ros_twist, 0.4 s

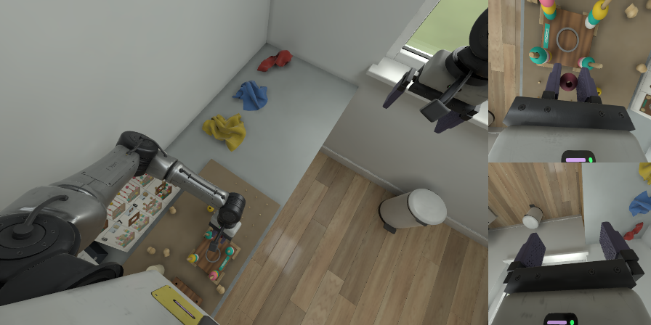R 611 -109 1448, 0 0 -100, 0 100 0, 94. L 192 128 985, -52 0 -85, 0 100 0, 29. Base. Camera 207 32 1790, 31 21 -92, 56 -83 0

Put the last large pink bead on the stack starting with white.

right_twist: {linear: {x: 0.000, y: 0.000, z: 0.000}, angular: {x: 0.00, y: 0.00, z: 0.00}}
right_gripper: {position: 0.094}
left_twist: {linear: {x: -0.216, y: 0.078, z: 0.066}, angular: {x: 0.00, y: 0.00, z: 0.00}}
left_gripper: {position: 0.019}
cmd_vel: {linear: {x: 0.000, y: 0.000}, angular: {z: 0.000}}
